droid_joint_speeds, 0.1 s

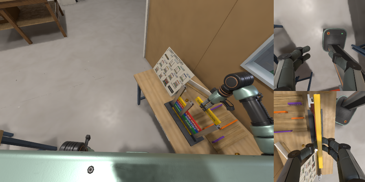R joints 2 47 111 52 -108 -97, 403 -400 360, -4 4 -100, -41 91 6, 6, tips 0 -12 145, 12 11 146, -12 11 146. L joints -52 4 139 1 -87 91, 152 252 241, 0 3 -100, -4 -100 -3, 49, tips 0 34 146, 12 -32 146, -12 -32 146. Torso joints 923. Base. Camera 122 0 942, 55 1 -83, 2 -100 0

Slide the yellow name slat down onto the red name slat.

[0.05, -0.02, -0.16, -0.05, 0.04, -0.13, 1.00, 0.000, 0.000, 0.000, 0.000, 0.000, 0.000, 0.000, 0.000, 0.000, 0.01, 0.01, 0.00, 0.01, -0.01, 0.00, 0.61, 0.000, 0.000, 0.000, 0.000, 0.000, 0.000, 0.000, 0.000, 0.000, 0.000, 0.000, 0.000, 0.00]
